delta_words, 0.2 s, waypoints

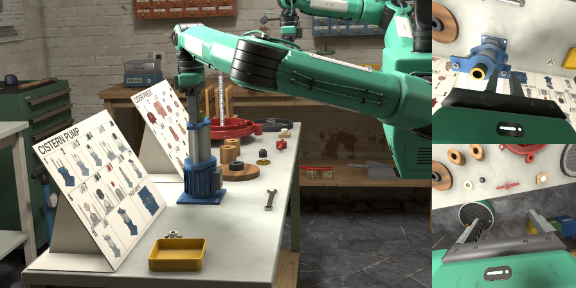R 249 200 2112, 0 100 0, 18 0 98, 110. L -69 284 1540, 0 100 0, -17 0 -98, 25. Base. Camera 521, -1 23 97, 100 4 0

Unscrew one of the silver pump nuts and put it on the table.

R right 0 L down 6 near 1 B500500500
